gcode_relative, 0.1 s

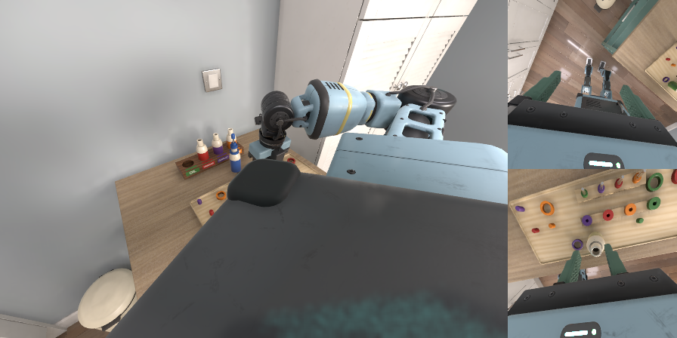R 263 -447 1045, 13 -6 -99, -41 -91 0, 44. L 340 132 1275, 0 0 -100, 0 -100 0, 110. Base. Head -60 42. Camera 89 -72 1423, 37 -64 -67, -87 -50 0

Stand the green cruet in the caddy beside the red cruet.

T1 G91 G1 X-1.7 Y0.4 Z0.3
